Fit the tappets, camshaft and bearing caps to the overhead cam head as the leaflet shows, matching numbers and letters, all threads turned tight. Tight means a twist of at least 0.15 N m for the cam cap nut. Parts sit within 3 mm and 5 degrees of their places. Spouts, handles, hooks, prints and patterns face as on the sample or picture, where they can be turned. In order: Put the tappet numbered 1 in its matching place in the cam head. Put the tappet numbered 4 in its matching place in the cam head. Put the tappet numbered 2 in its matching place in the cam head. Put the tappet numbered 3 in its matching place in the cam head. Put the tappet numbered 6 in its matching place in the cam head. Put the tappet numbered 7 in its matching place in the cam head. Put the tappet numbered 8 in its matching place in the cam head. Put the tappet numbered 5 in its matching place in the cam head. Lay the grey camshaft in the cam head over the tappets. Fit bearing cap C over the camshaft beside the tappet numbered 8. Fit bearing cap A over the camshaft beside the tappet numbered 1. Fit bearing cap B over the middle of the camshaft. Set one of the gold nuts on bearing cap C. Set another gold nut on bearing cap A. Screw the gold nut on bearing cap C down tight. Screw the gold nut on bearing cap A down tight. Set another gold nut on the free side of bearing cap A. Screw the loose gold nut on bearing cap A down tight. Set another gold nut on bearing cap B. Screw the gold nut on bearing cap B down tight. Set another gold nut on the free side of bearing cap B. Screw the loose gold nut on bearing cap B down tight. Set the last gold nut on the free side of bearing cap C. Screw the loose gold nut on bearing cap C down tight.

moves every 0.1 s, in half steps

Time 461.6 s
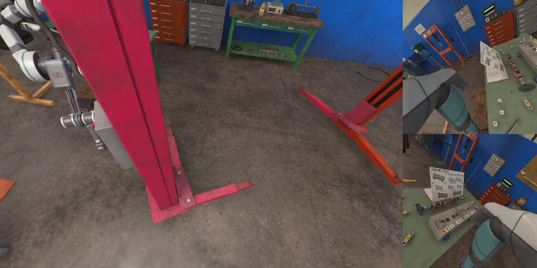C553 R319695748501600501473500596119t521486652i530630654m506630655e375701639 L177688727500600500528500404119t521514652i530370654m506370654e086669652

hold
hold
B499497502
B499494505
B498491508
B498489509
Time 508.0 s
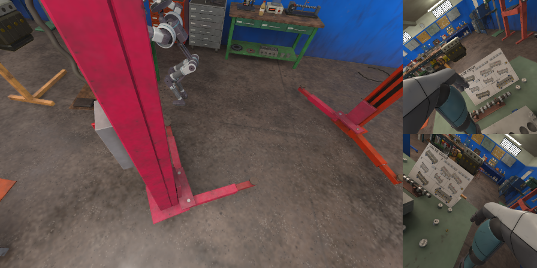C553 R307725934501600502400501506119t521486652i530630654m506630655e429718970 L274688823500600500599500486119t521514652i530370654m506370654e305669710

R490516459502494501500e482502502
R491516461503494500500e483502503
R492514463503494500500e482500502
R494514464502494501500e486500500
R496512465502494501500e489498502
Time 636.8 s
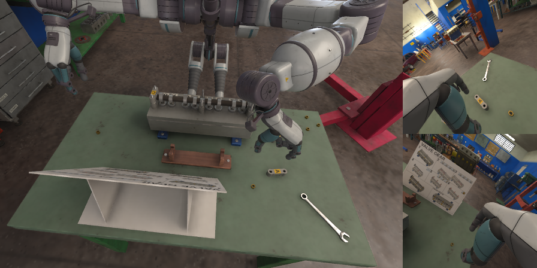C553 R397608384501600500491500400032t521521653i522595654m509554592e341586504 L567636335499600500402499520054t521493653i521392655m509445593e625564414

L553546471500476497500e499528492
L523540488500486497500e498522493
L504522498e497512495
Le498502499
L497498500
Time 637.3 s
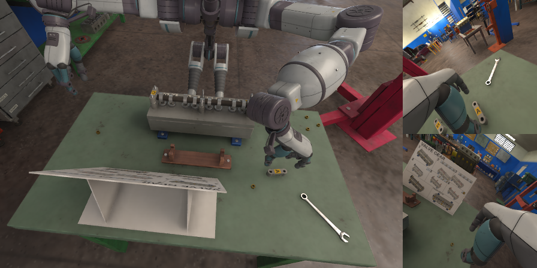C553 R397608384501600500491501400032t521521653i522595654m509554592e341586504 L575644331500600501400500507054t521493653i521392655m509445593e625569412

hold
hold
hold
hold
L500522500499500502500
L498544499
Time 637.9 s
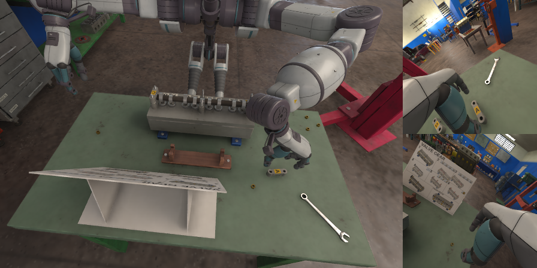C553 R397608384501600500491500400032t521521653i522595654m509554592e341586504 L574647331500600500400500507054t521493653i521392655m509445593e625570412

L500560497e499524494
L500558497e494520492
Re500500500 L500542500
L500524503
L500504500499500502500
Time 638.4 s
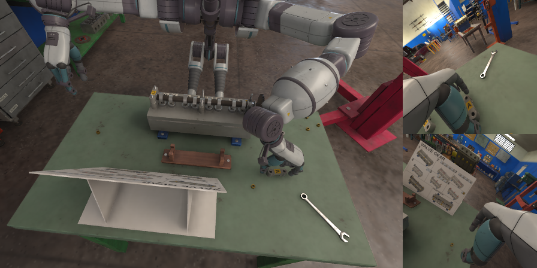C553 R397608384501600500491500400032t521521653i522595654m509554592e341586504 L574657330500600500400500507054t521493653i521392655m509445593e624574411

L500506503
hold
hold
Lt500498500i500502500
Lt500495500i500506500
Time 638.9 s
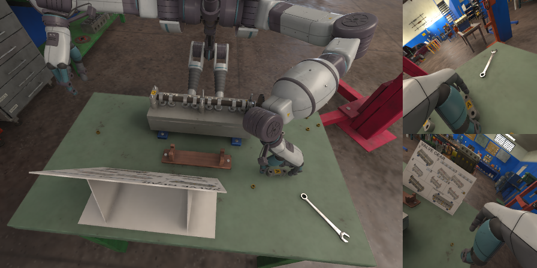C553 R397608384501600500491501400032t521521653i522595654m509554592e341586504 L574658330500600500400500507052t521492653i521393655m509445593e624574411

Lt500492500i500509500
Lt500490500i500510500
Lt500489500i500505500
Lt501500500i500501500
Lt500498500i501505500m500501498
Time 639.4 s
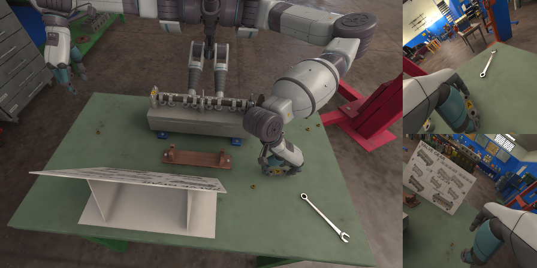C553 R397608384501600500491501400032t521521653i522595654m509554592e341586504 L574658330500600500400500507043t522485654i521399655m509445593e624574411

Lt500495499i501510499m500501496
Lt500492499
Lt500490499i501510499m500500496
Lt500489500m500500496
Li501510500m500500496
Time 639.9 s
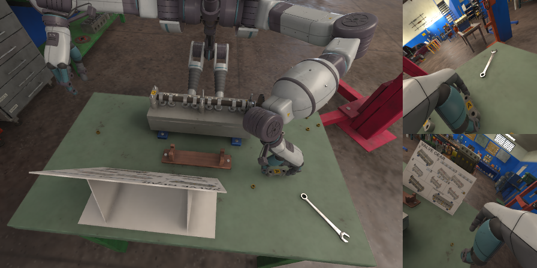C553 R397608384501600500491501400032t521521653i522595654m509554592e341586504 L574658330500600500400500507041t521485653i521401654m509446587e624574411

Lm500500496
hold
L500498500t500490499m500500496
L500490500
L500476500500504500500m500500497
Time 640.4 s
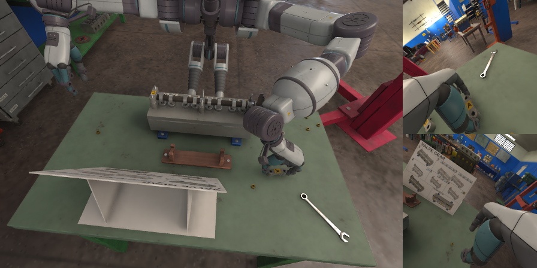C553 R397608384501600501491501400032t521521653i522595654m509554592e341586504 L574656330500600500400500507041t521485653i521401655m509446581e624574411

L499456502500516500500m500499498
L496442505500530500500
L492436509500536500500
L489438514500538500500
L483442517500538500500e528468529
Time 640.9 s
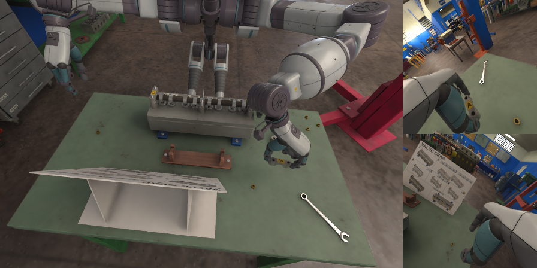C553 R397608384501600500491501400032t521521653i522595654m509554592e341586504 L572641333500600500407500536041t521485653i521401655m509445580e630567416

L479444522500538500500e525466529
L476446526500538500500
L476450529500536500500
L473454532500536500500
L472456537499538502500
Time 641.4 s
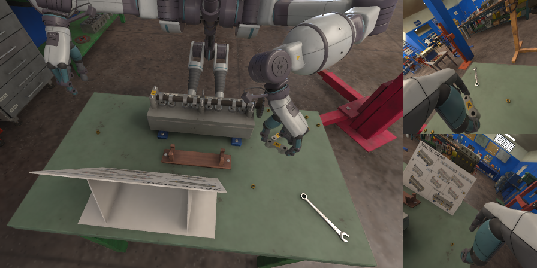C553 R397608384501600500491501400032t521521653i522595654m509554592e341586504 L565627340500600500424501565041t521485653i521401655m509445580e637561424

L472460540502538501500e529480531
L473460542502536501500
L470464545500536500500e530498527
L472470550500538500500e533522522
L476474551502538501500e536524525
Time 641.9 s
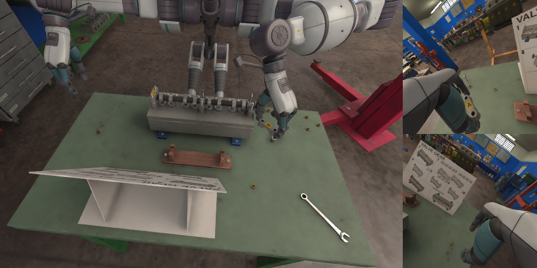C553 R397608384501600500491501400032t521521653i522595654m509554592e341586504 L558618353501600499452501588041t521485653i521401655m509445580e645560431

R501500498499500502500 L479474550502536501500e534514528
L479472553502536501500e534524525
L481474557502538501500e535530527
L484478557502538501500e534520531
L487480559502538501500e532512534
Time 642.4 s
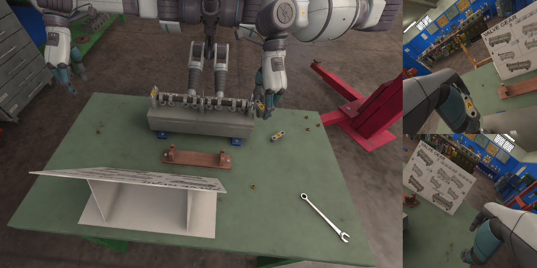C553 R397608384500600500491500400032t521521653i522595654m509554592e341586504 L553611367501600499485501599041t521485653i521401655m509445580e654565438

L490480559502538501500e533510538
L491482560502536501500e535518537
L494488560502536501500e533532532
L495498556502536501500e530536530
L499514538502528501500e522526526
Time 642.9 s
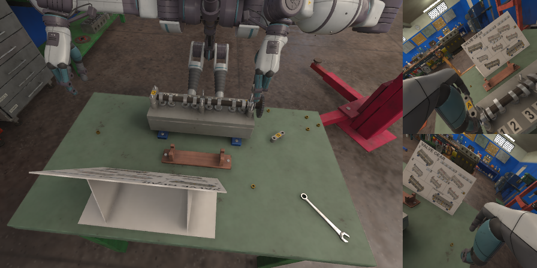C553 R397608384500600500491500400032t521521653i522595654m509554592e341586504 L551608383501600498518501598041t521485653i521401655m509445580e662571447

L500524518502518501500
L499520507
hold
hold
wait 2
L500508500503502500500
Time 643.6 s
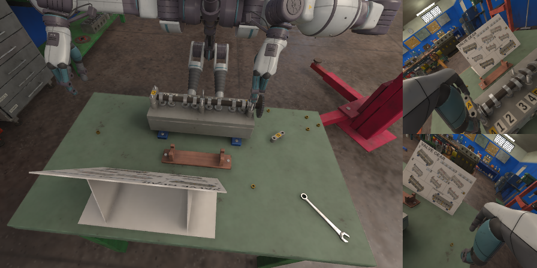C553 R397608384500600500491500400032t521521653i522595654m509554592e341586504 L551611384500600499523501597041t521485653i521401655m509445580e665573450

L500516500
R500500500 L500516500
L500510500
L500508500
L500510500
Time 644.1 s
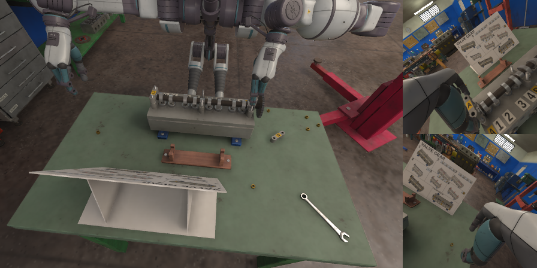C553 R397608384500600500491500400032t521521653i522595654m509554592e341586504 L551615384500600500524499597041t521485653i521401655m509445580e665575450

L500518500
L500526500
L500528500
L500526500
L500522500
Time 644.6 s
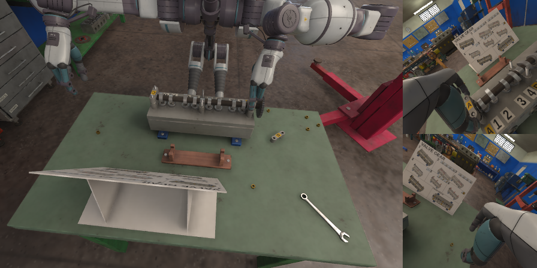C553 R397608384500600500491500400032t521521653i522595654m509554592e341586504 L551621384500600500524500597042t521485653i521401655m509445580e665578450

L500518500
L500510500
hold
hold
Lt500495500i501505500
Lt501500500i500501500
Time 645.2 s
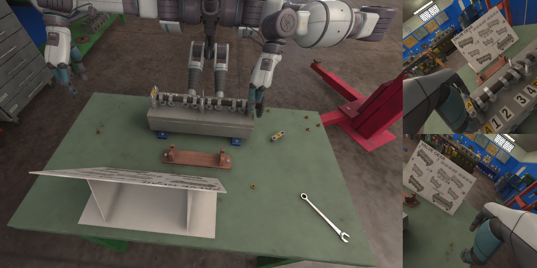C553 R397608384500600500491500400032t521521653i522595654m509554592e341586504 L551623384500600500524500597042t521486653i521401655m509445580e666579450

Lt500501500i500499500
hold
Lt500501500i500499500
Li500499500
Lt500505500i500495500m500500501
Lt500507500i500492500m500501506
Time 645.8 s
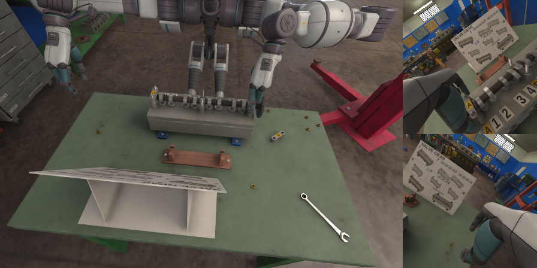C553 R397608384500600500491500400032t521521653i522595654m509554592e341586504 L551623384500600500524500597048t521490653i521397655m509445580e666579450

Lt500505500m500500507
Lt500501500m500500508
Lm500500507
Lm500500506
hold
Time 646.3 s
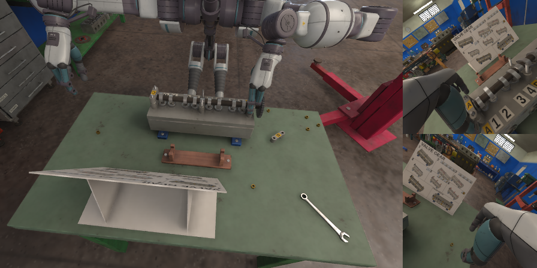C553 R397608384500600500491500400032t521521653i522595654m509554592e341586504 L551623384500600500524500597053t521492653i521392655m509446592e666579450

hold
L500492500
L500480500e497488500
L510460503500504500500e506480515
L528440510500508500500
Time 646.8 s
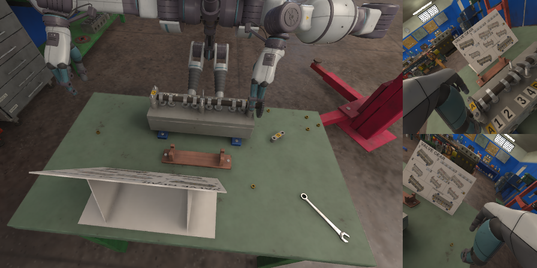C553 R397608384500600500491500400032t521521653i522595654m509554592e341586504 L552617385500600500526499597053t521492653i521392655m509445593e666576451

L551440516500516500500
L571458517502526501500
L583478506502534501500
L585492488500536500500
L580508470500534500500
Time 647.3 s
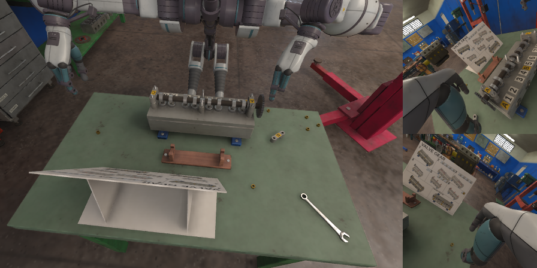C553 R398608384500600500491500400032t521521653i522595654m509554592e341586504 L572609386501600500551500586053t521492653i521392655m509445593e676582469

L568524455502534501500
L554542451502534501500
L540562452500534500500e502514504
L528574460498534499500e500512497
L517582470498536499500e498514490
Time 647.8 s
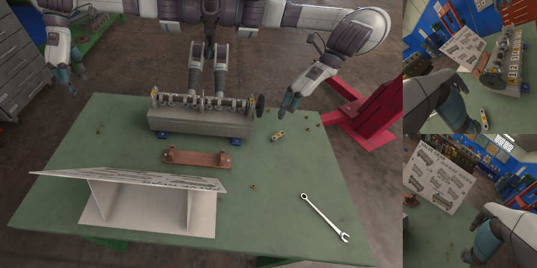C553 R397608384500600500491500400032t521521653i522595654m509554592e341586504 L583624374500600501575499566053t521492653i521392655m509445593e678587473

L511586481500536500500e496518489
L505588488500534500500e496516486
L502578494499528502500
L503556497499518502500
L500532500500508500500
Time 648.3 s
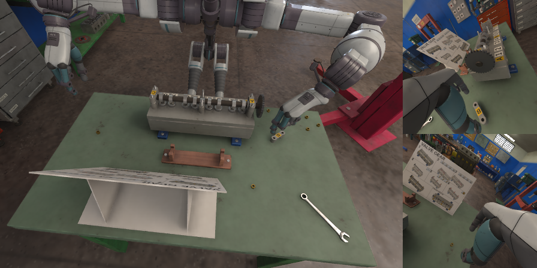C553 R397608384500600500491500400032t521521653i522595654m509554592e341586504 L585643372499600501589500545053t521492653i521392655m509445593e677591470

L500514500
hold
L500498500
hold
hold
hold
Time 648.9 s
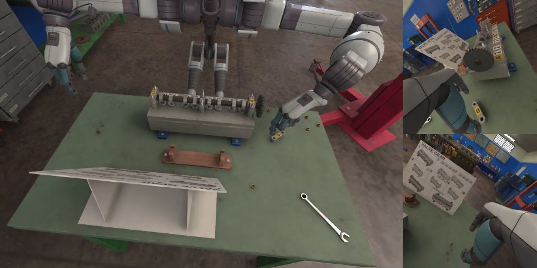C553 R397608384500600500491500400032t521521653i522595654m509554592e341586504 L585644372500600501589500545053t521492653i521392655m509445593e677592470

L500522500
L500544500
L502556501
L502554501498500499500
L500542500
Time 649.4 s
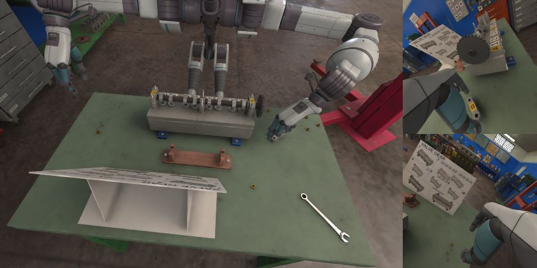C553 R397608384500600500491500400032t521521653i522595654m509554592e341586504 L585654372500600501589500545053t521492653i521392655m509445593e677594470

L499524502
hold
L500502500
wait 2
Lt500499500
Lt500495500i500503500
Lt500492500i500507500
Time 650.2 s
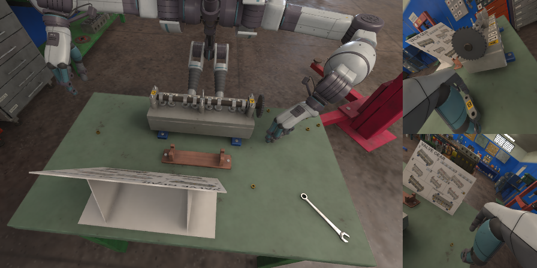C553 R397608384500600500491500400032t521521653i522595654m509554592e341586504 L585658372500600500589500545052t521491653i521392655m509445593e677595470

Lt500489500i500510500
Lt500489500i500510500
Lt500501500i501500500
Lt500499500i501503500m500500499
Lt500495499i501507499m500501496
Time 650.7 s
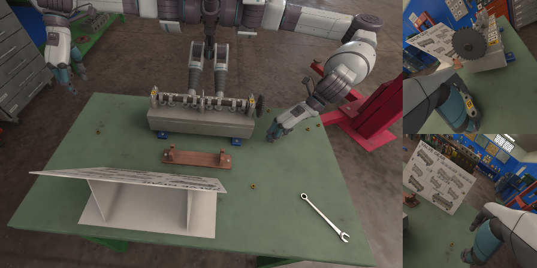C553 R397608384500600500491500400032t521521653i522595654m509554592e341586504 L585657372500600500589500545043t522485654i521398655m509445592e677595470

Lt500492499i501509499
Lm500500496
Lt500489499i501509499m500500496
Lm500500496
Lm500500496
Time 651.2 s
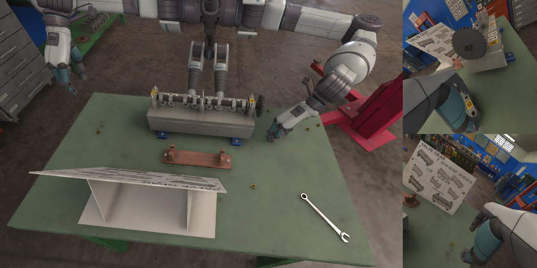C553 R397608384500600500491500400032t521521653i522595654m509554592e341586504 L585658372500600500589500545041t521484653i522400654m509446586e677595470

hold
L500498500i501510500m500500496
L500488500
L497472497m500500497
L484444492500502500500t501490499m500499498e494482485
